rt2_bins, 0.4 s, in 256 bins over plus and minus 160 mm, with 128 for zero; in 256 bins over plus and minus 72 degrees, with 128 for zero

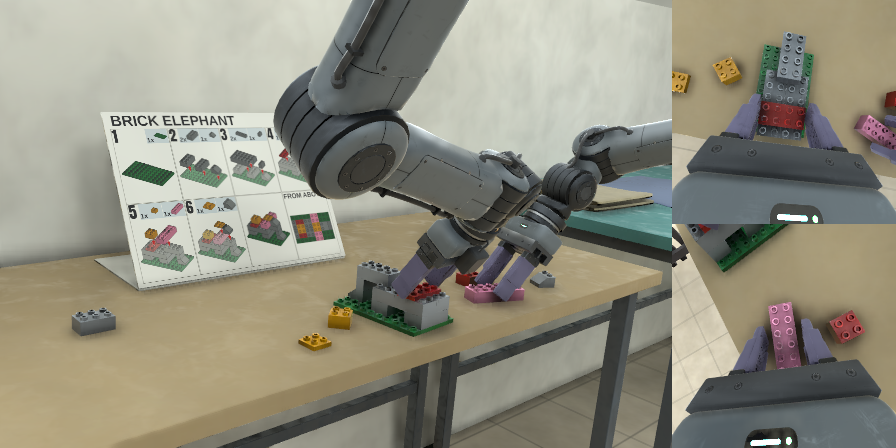R 430 -281 24, 21 56 -80, 94 -35 0, 48. L 423 -87 63, 61 5 -79, 8 -100 0, 63. Base. Camera -228 649 367, 73 -64 -23, -65 -76 6

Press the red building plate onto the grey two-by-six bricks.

0 128 128 128 128 128 128 233 128 128 128 128 128 128 39 128 128 128
